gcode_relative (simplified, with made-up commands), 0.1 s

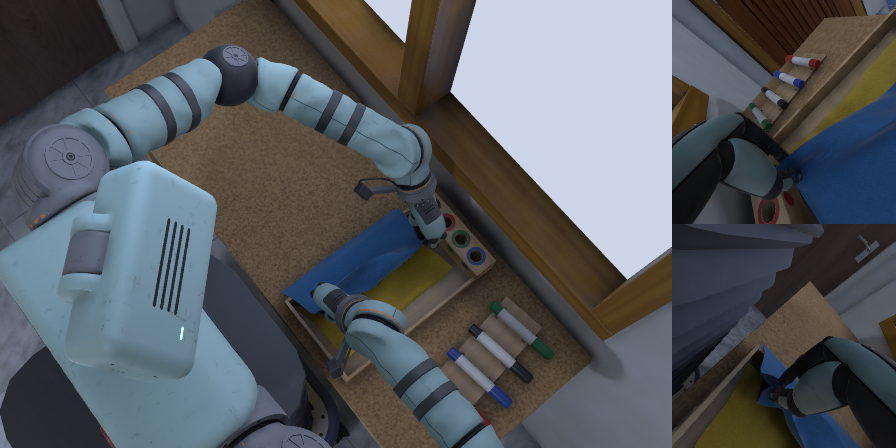R 270 -46 71, 0 0 -100, 1 100 0, 0, tips 13 40 102, 13 53 104, 5 38 53. L 479 -48 72, 0 0 -100, 1 100 0, 0, tips 14 -34 103, 14 -47 104, 6 -38 53. Base. Camera 95 -282 1352, 21 26 -94, 78 -63 0

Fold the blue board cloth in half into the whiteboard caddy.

T1 G91 G1 X-0.4 Y-11.6 Z-8.0
T2 G91 G1 X-0.1 Y-11.8 Z-7.8 A0.0 B0.0 C0.0 S0.4
